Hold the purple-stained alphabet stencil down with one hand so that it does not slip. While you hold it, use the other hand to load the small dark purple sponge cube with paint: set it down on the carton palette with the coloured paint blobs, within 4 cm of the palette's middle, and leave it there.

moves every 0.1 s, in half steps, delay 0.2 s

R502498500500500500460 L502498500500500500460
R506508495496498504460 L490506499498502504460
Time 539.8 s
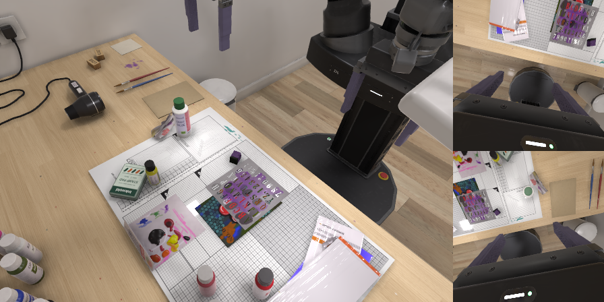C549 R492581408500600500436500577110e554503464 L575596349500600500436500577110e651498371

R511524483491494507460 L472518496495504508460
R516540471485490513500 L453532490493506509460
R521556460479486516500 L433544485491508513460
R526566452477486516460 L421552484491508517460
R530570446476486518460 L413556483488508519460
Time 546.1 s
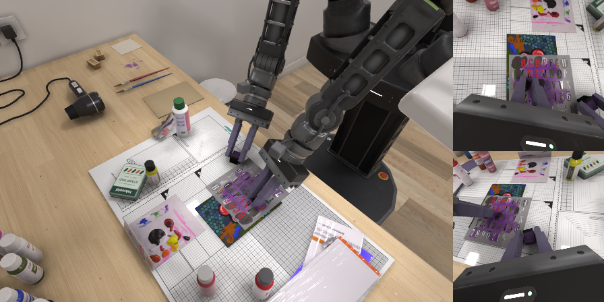C549 R508647368467571438412500547020e550520435 L519648336455587479457500590015e600524370

L502504500
hold
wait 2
R500480500
R498458498
R489444487
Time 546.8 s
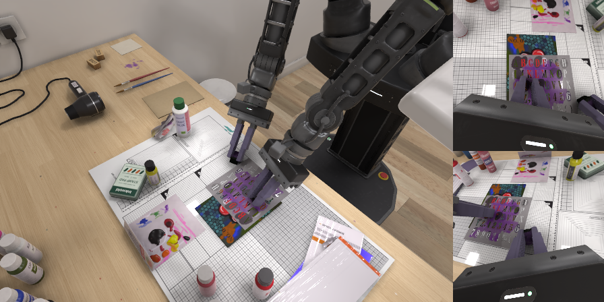C549 R508647368467571438412500547017e550520435 L519648336455587479457500590015e600524370

R476438470
R460450449
R445470433
R440486427
R440494427
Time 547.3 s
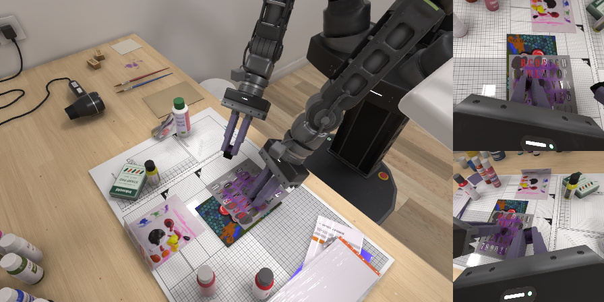C549 R502633361467571438412500547017e551514441 L519648336455587479457500590015e600524370

R440496425
R440498425 L502502502
R440498425
R440500425
R440504425
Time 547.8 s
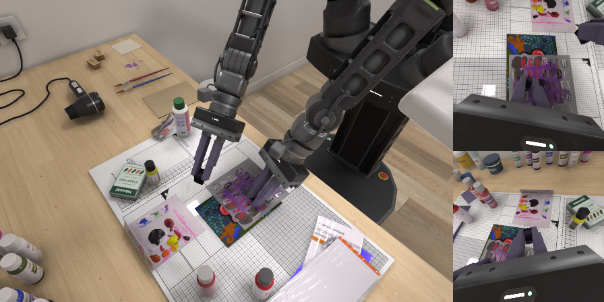C549 R483632338467571438412500547017e539531435 L519648336455587479457500590015e600523371

R444512429 L502502500
R454528444
R469542461
R486540481
R498530494
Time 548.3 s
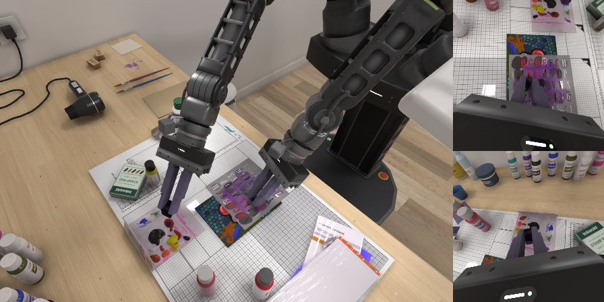C549 R469635321467572439412500547017e533552428 L519648336455587479457500590015e600523370

R502516500
hold
hold
L502504502
hold
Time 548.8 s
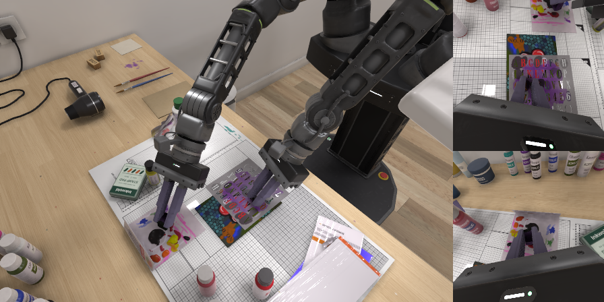C549 R467642318467571438412500547017e533562426 L519648336455587479457500590015e600523370

hold
hold
R504498502
L502504500
hold
hold
